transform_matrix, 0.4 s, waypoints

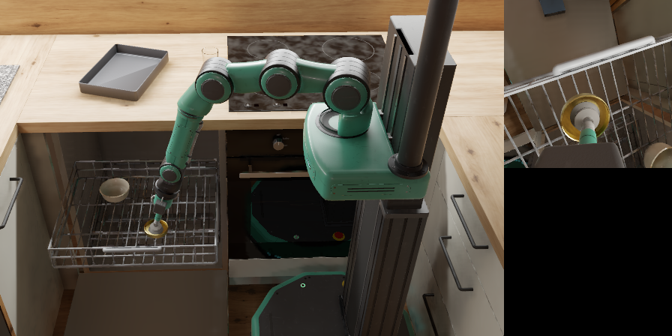R 572 -106 64, 29 -6 -96, 93 -21 29, 0. Camera 341 1232 1373, -4 -78 -62, -100 4 1
matrix: 0.215 0.934 0.286 0.572 0.977 -0.207 -0.059 -0.106 0.004 0.292 -0.956 0.064; gripper: 0.000

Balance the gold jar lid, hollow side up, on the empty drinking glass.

matrix: 0.216 0.932 0.292 0.562 0.976 -0.208 -0.058 -0.115 0.006 0.298 -0.955 0.104
